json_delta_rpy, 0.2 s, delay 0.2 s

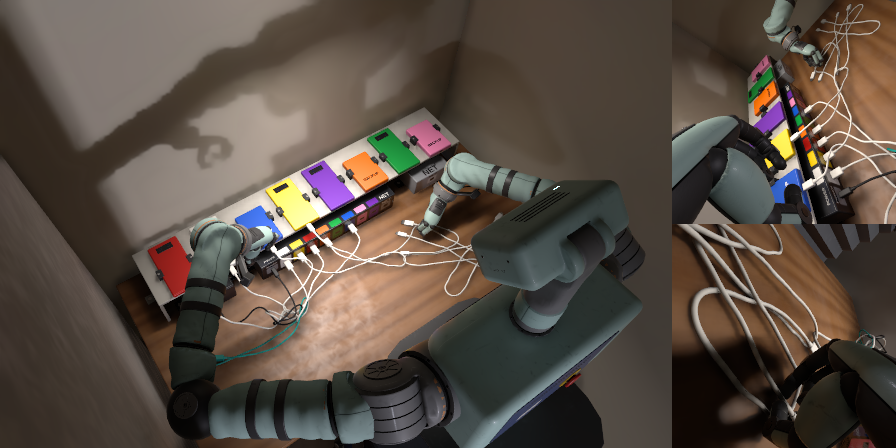R 436 -233 801, 27 15 -95, -50 86 0, 0, tips 14 31 90, 15 48 92, 5 37 58. L 473 228 1042, 9 2 -100, -26 97 0, 9, tips 15 -24 90, 14 -55 92, 5 -36 62. Base. Camera -86 446 2074, 44 -32 -84, -56 -83 2

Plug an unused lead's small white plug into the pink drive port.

{"right": {"grip": 0.09, "thumb": {"thumb_x": -0.1, "thumb_y": -1.2, "thumb_z": 0.2}, "middle": {"middle_x": 0.0, "middle_y": 0.0, "middle_z": 1.0}}, "left": {"grip": 0.11}}
